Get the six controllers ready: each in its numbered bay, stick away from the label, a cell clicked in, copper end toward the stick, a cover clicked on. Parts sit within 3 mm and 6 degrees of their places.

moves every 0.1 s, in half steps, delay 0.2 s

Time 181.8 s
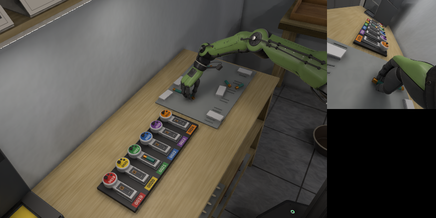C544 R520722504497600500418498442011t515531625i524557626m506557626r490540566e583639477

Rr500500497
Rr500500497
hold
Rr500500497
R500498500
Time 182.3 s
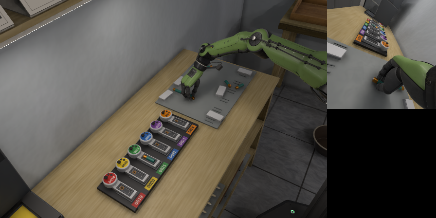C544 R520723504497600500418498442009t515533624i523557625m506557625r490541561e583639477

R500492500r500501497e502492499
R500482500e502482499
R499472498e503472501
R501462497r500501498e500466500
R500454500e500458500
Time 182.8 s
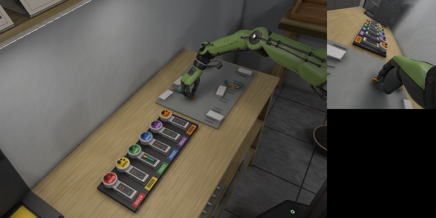C544 R520721504497600500418498442009t515533624i523557625m506557625r490541558e583637477

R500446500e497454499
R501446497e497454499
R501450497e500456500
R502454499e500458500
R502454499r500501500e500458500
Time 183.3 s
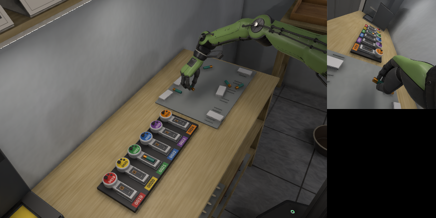C544 R520707504498600499419498442009t515533624i523557625m506557625r490542556e583626477

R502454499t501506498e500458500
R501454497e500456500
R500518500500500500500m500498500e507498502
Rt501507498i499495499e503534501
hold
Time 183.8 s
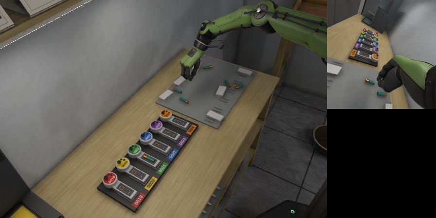C544 R520696504497600500419498442000t516544622i523553624m505552622r490543556e583613477

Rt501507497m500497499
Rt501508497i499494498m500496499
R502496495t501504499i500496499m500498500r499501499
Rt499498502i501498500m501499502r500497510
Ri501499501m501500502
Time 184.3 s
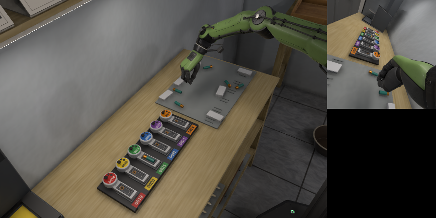C544 R520701504498600499419498442000t515544622i523552625m505551623r490543556e583618477

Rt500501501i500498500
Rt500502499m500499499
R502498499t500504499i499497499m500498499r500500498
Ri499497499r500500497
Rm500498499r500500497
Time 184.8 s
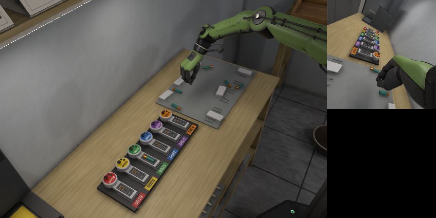C544 R520701504498600499419498442000t516542624i524551626m506551625r490540565e583618477

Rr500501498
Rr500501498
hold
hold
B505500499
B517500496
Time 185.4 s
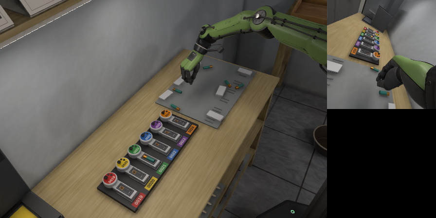C544 R520701504498600499419498442000t516542624i524551626m507550625r490541561e583618477

B532500494
B545500492
B553500491
B554500489
B549500489
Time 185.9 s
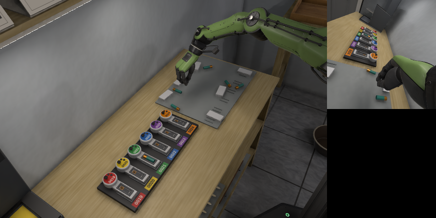C544 R512700501497600499418497443000t516542624i524551626m507550625r490541561e574618473

B538500491
B523500495
hold
hold
hold
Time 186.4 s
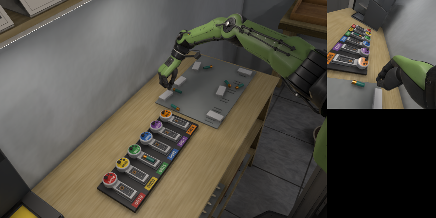C544 R494701496498600500416498446000t516542624i524551626m507550625r490541561e557618466

hold
hold
hold
hold
R504486492497490499500
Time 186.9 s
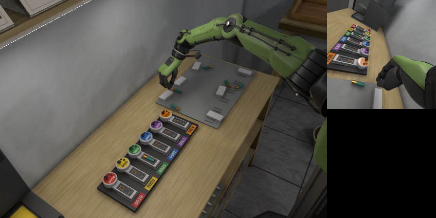C544 R495701496498600499416498446000t516542624i524551626m507550625r490541561e557618466

R503470484496480499500t500500499i500501500m500502500r500500501
R504454477491468499500t500492500i501510501m500509501r500499503
R511444472489462498500t499486500i500510499m500514500r500499505
R513452476491468499500t499486501i500513500m500514501
R510470486493480498500i500509500m500509500
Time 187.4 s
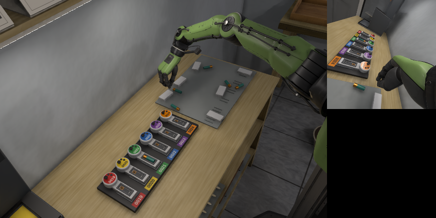C544 R496695493498600496424496435000t516541624i524554626m507553625r490541562e554616465

R505486492t500496500
Ri500502500
hold
R500498500500500500500
R500500500
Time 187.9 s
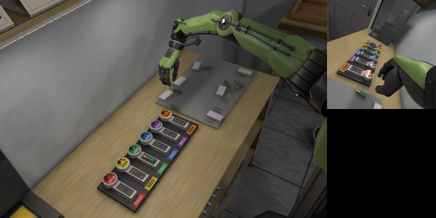C544 R498688489500600490436493424026t515527624i524567626m507567625r490540566e552614464

R500510500e500510500
R500526500e500526500
R500540500e500540500
R500550500e503544501
R500554500e503546501
R500550500e502546499
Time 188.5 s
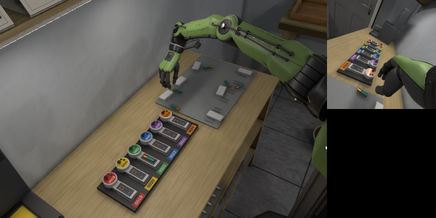C544 R498691489500600491436493424026t515527624i524567626m507567625r490540566e552619464

R500540500e500542500
R498522501e497532499
R498506501
hold
hold
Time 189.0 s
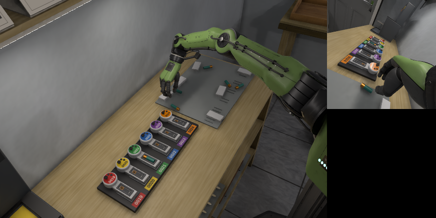C544 R498704489500600491436493424026t515527624i524567626m507567625r490540566e552631464

hold
hold
R505510496500498500500
R509520490
R513540484502496499500
